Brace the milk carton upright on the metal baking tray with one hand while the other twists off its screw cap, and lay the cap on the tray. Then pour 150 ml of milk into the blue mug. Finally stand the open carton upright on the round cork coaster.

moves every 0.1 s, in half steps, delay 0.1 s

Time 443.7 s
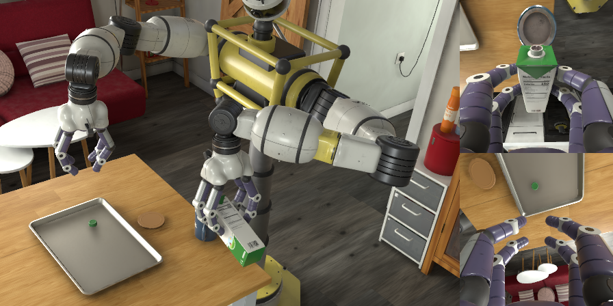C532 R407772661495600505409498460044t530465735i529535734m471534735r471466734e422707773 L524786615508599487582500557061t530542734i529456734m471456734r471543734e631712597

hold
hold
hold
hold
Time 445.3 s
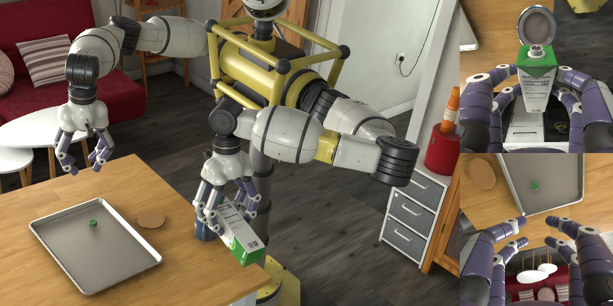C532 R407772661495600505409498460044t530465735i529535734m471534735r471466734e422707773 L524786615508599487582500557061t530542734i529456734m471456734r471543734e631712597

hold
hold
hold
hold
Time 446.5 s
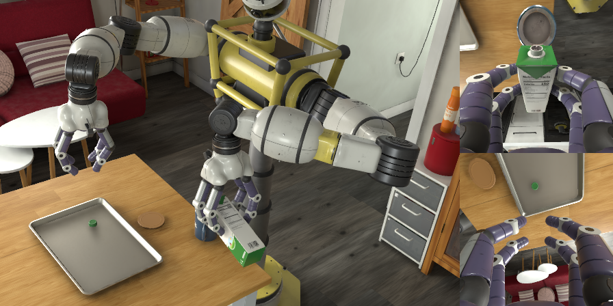C532 R407772661495600505409498460044t530465735i529535734m471534735r471466734e422707773 L524786615508599487582500557061t530542734i529456734m471456734r471543734e631712597

hold
hold
hold
hold
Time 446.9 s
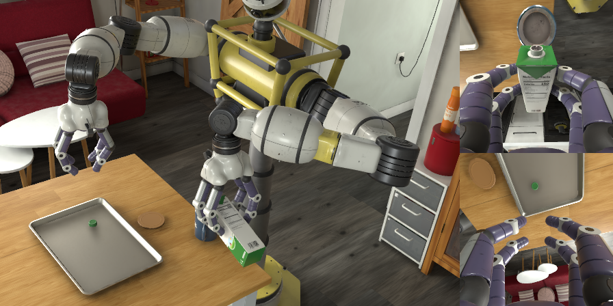C532 R407772661495600505409498460044t530465735i529535734m471534735r471466734e422707773 L524786615508599487582500557061t530542734i529456734m471456734r471543734e631712597

hold
L502494499504500503500
L502490499512500507500
L502484499519500513500
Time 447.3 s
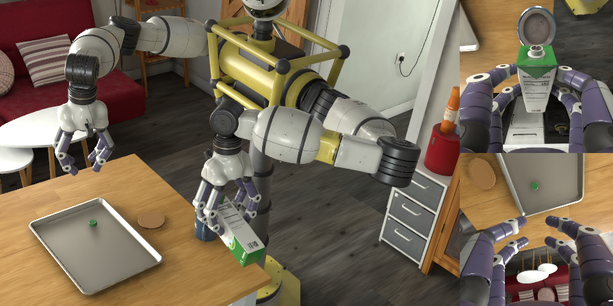C532 R406773661495600505409498460044t530465735i529535734m471534735r471466734e422707773 L524786615507599490582500557061t529542734i529456734m471456734r471543734e632713597

L502480499526500517500
L500476500527500520500
L500470500530500521500
L499462503529500519500
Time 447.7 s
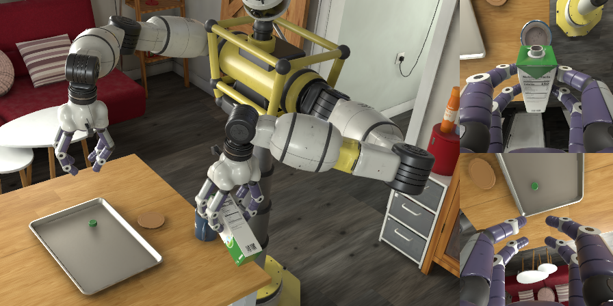C532 R407772661495600505409497460044t530465735i529535734m471534735r471466734e422707773 L523782616493599510583500556061t529542734i529456734m471456734r471543734e643719598

L495454504529498519500e547516511
L486452502527498520500e533510509
L473448499527498520500e522510505
L451448495526496521500e497502499
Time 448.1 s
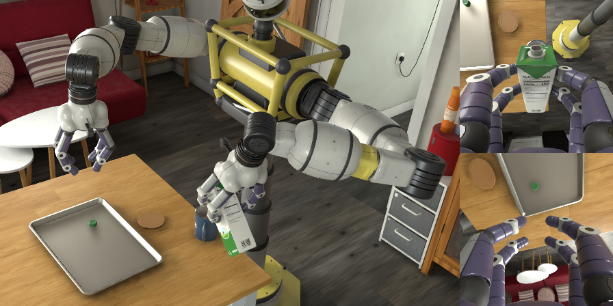C532 R407772661495600505409498460044t530465735i529535734m471534735r471466734e422706773 L521773618478592532582500557061t529542734i529456734m471456734r471543734e653723600

L431448491526496521500e481500493
L419448492526496521500e466496489
L413448490526494521500e462494489
L411448489524492522500e462500489
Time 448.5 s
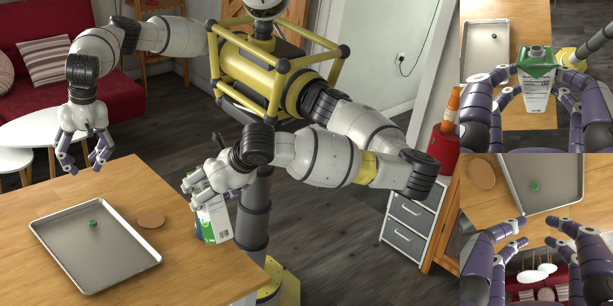C532 R407772661495600505409498460044t530465735i529535734m471534735r471466734e422706773 L505762617464579549581500559061t529542734i529456734m471456734r471543734e649723599

L412452493524492522500e462504489
L412468511524492522500e472512491
L415488531525492524500e481518493
L428516554521494521500e491526495
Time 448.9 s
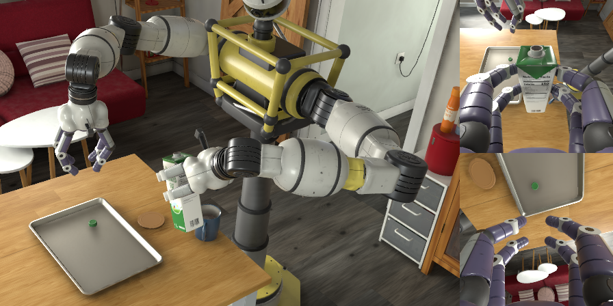C532 R407772661495600505409498460044t530465735i529535734m471534735r471466734e422706773 L486753618452563561579500562061t529542734i529456734m471456734r471543734e639724596

L440536570519494517500t500480495i500529492r500471492e501530497
L450546577517494516500e508536498
L455546579517494516500e508538498
L461546572515494513500m500529492r500472492e504534498
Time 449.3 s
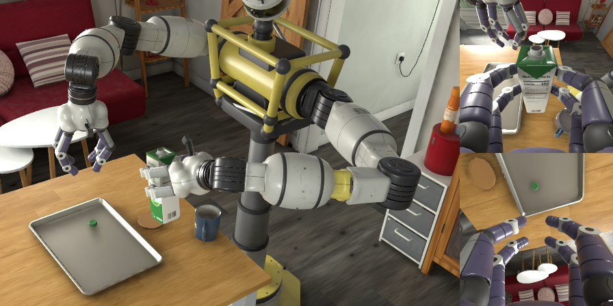C532 R407772661495600505409498460044t530465735i529535734m471534735r471466734e422707773 L472760633444547568577501564061t529542734i529456734m471456734r471543734e636729595

L465544561514494511500i500528492m500528492e499532498
L470546549511496510500t500481494e492530497
L480548536508498507500m500527492r500473492e495526498
L490544520504498505500e496524497
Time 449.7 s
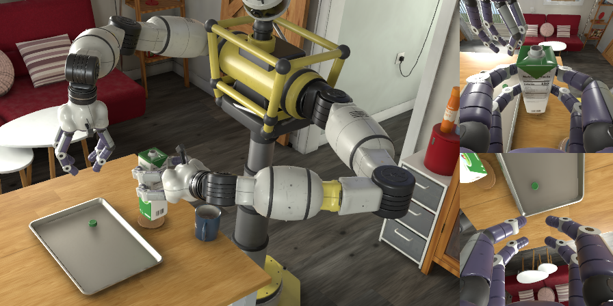C532 R407772661495600505409498460044t530465735i529535734m471534735r471466734e422707773 L464770645439537570575500566061t529542734i529456734m471456734r471543734e634736595

L499542512e500520500
L502530504e503514501
L503520501t500480495i500529492m500528492r500472492
L501512502
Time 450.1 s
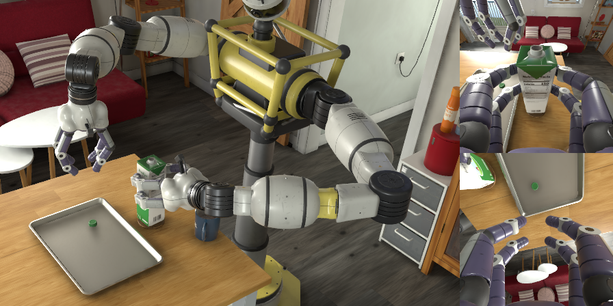C532 R407772661495600505409498460044t530465735i529535734m471534735r471466734e422706773 L464778647438535570575500566061t529542734i529456734m471456734r471543734e634741594

hold
L500500500
hold
L500498500497500499500t500481494i500528492r500473492
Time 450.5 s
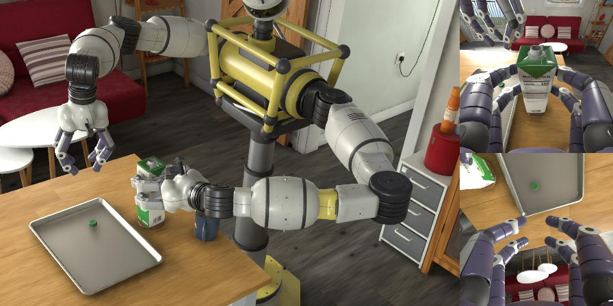C532 R407772661495600505409498460044t530465735i529535734m471534735r471466734e422706773 L464779647438535570575500567061t529542734i529456734m471456734r471543734e634741594

hold
hold
L502498499500500500500
L500500500503500501500t500484496i500524494m500523494r500477494
